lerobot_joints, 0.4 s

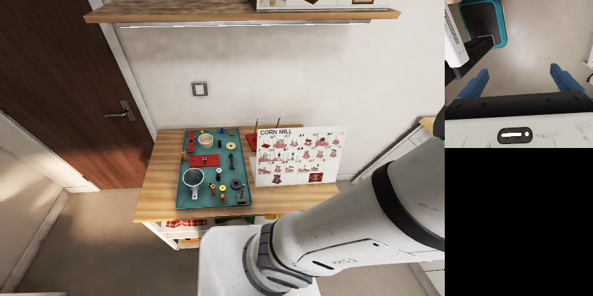R joints 108 2 114 0 64 -107, -67 -379 1229, 0 0 -100, -2 -100 0, 110. Torso joints 610. Base. Head -2 50. Camera 1 147 1638, 65 -2 -76, -4 -100 0
{"j1.pos": 108.5, "j2.pos": 1.6, "j3.pos": 114.2, "j4.pos": -0.1, "j5.pos": 64.0, "j6.pos": -107.2, "grip.pos": 100, "t1.pos": 610.1, "forward.pos": 0.0, "left.pos": 0.0, "turn_left.pos": 0.0, "pan.pos": -2.1, "tilt.pos": 49.7}

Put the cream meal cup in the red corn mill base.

{"j1.pos": 93.4, "j2.pos": -0.6, "j3.pos": 118.0, "j4.pos": 0.4, "j5.pos": 62.5, "j6.pos": -91.3, "grip.pos": 100, "t1.pos": 610.1, "forward.pos": 0.1, "left.pos": 0.0, "turn_left.pos": 0.0, "pan.pos": -2.2, "tilt.pos": 49.7}
